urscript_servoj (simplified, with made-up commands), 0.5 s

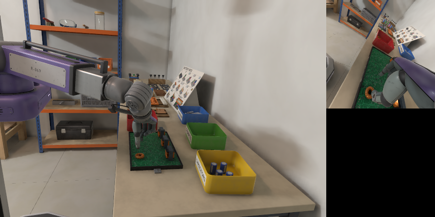R joints 39 83 82 36 -94 -106, 514 -242 69, 0 1 -100, 40 92 1, 24, tips 15 18 122, 15 77 123, 7 36 87, -8 32 78, -18 32 70. Torso joints 687. Base. Camera 372 -958 417, 28 92 -28, 96 -28 6
servoj([0.6812, 1.4493, 0.082, 0.6247, -1.6401, -1.8582])
rq_move(189)
set_thumb([0.015, 0.018, 0.122])
set_index([0.015, 0.077, 0.123])
set_middle([0.007, 0.036, 0.087])
set_ring([-0.008, 0.032, 0.078])
set_little([-0.018, 0.032, 0.070])
set_torso([0.687])
set_base([0.000, 0.000, 0.0000])

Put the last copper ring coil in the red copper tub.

servoj([0.7078, 1.3803, 0.096, 0.6191, -1.5829, -1.9089])
rq_move(188)
set_thumb([0.015, 0.017, 0.121])
set_ring([-0.008, 0.032, 0.077])
